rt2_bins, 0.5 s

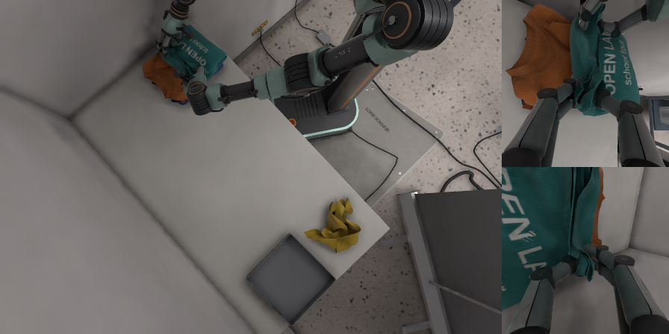R 640 -87 116, 51 41 -76, 62 45 65, 0, tips 0 -10 145, 12 6 147, -12 8 146. L 568 16 117, 13 -65 -75, -76 -54 34, 0, tips 0 11 144, 12 -4 146, -12 -4 146. Base. Camera 455 500 1322, -2 -10 -99, -98 19 0

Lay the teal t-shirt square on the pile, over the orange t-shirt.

0 130 129 126 130 126 128 255 128 128 128 128 128 128 128 128 128 130 128 125 132 123 129 255 128 128 128 128 128 128 128 128 128 128 128 128
